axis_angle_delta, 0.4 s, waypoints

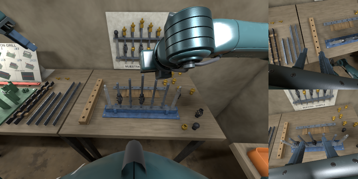R 425 -65 366, 71 6 -70, 10 -99 2, 48. L 489 376 421, 39 -19 -90, -44 -90 0, 33. Base. Head 0 43. Camera 113 1 563, 73 0 -69, 0 -100 0

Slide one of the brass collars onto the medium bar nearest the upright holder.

right position: -0.1 -0.1 0.1; rotation: 0.54 -0.83 0.17 0.1
left position: -0.1 -0.1 0.1; rotation: 0.54 -0.83 0.17 0.2
base: -4.7 -2.9 -0.1
